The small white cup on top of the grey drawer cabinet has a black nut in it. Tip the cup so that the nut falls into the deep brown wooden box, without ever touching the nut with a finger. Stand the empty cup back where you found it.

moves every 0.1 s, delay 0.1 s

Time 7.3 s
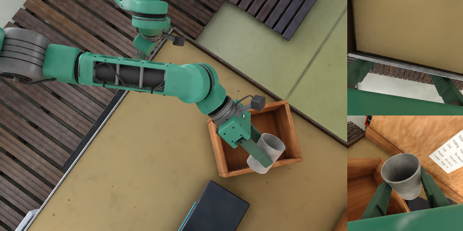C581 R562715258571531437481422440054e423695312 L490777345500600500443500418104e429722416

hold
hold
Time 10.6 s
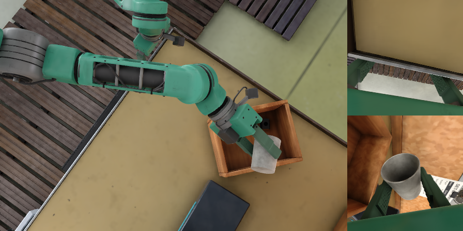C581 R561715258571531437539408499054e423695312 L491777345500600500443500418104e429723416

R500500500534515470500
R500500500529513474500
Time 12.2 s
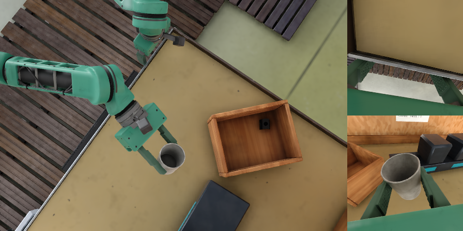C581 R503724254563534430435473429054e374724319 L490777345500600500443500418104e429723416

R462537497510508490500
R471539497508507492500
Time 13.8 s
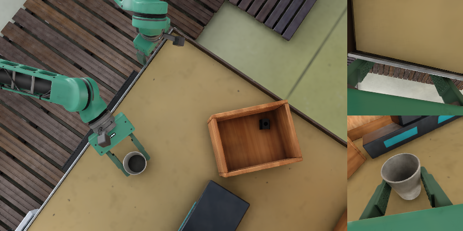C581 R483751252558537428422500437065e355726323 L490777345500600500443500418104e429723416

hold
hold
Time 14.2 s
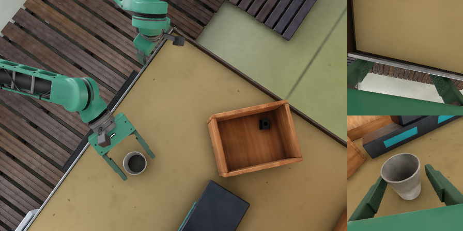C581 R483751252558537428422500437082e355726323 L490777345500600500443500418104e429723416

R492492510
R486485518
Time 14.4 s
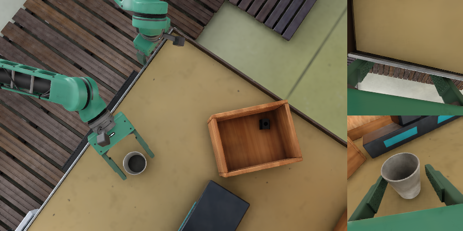C581 R483751253558537428422500437082e354726323 L491777345500600500443500418104e429723416

R480478525
R478473528
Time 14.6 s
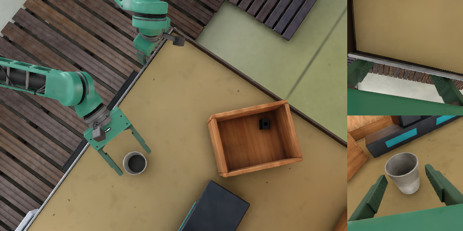C581 R480748257558537428422500437082e351726324 L491777345500600500443500418104e429723416

R480473525
R486478518
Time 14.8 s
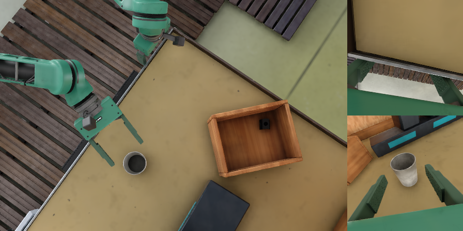C581 R475742263558537428422500437082e345725324 L490777345500600500443500418104e429723416

R491485511
R496493505
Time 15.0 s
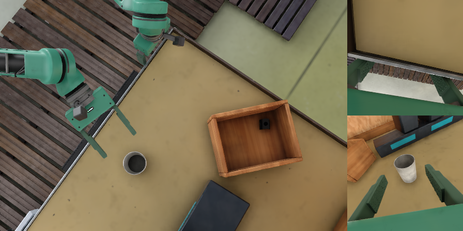C581 R471737267558537428422500437082e341724324 L490777345500600500443500418104e429723416

hold
hold
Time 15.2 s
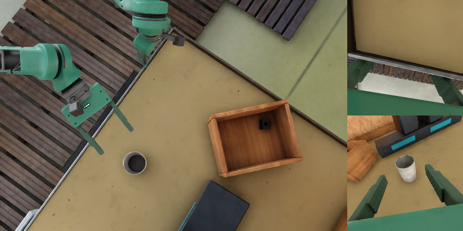C581 R470735268558537428422500437082e340724324 L490777345500600500443500418104e429723416

hold
hold
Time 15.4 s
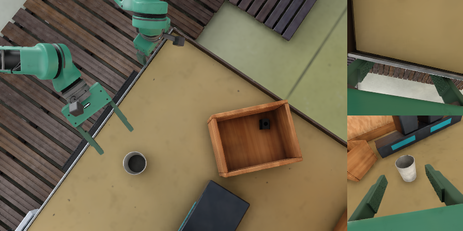C581 R470735268558537428422500437082e340724324 L490777345500600500443500418104e429723416

hold
hold
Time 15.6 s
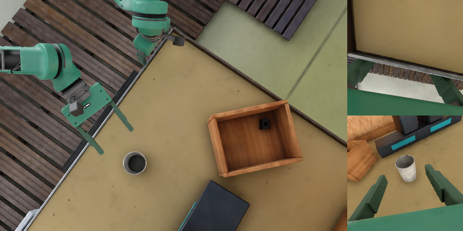C581 R470735268558537428422500437082e340724324 L490777345500600500443500418104e429723416

hold
hold
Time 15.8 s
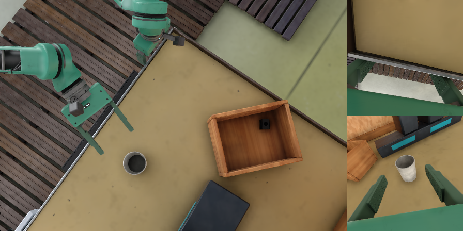C581 R470735268558537428422500437082e340724324 L490777345500600500443500418104e429723416

hold
hold
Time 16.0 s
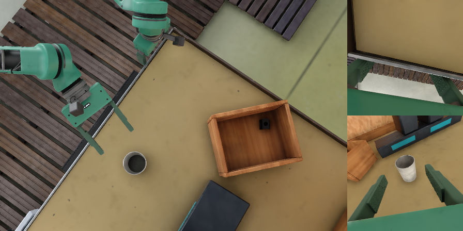C581 R470735268558537428422500437082e340724324 L490777345500600500443500418104e429723416

done
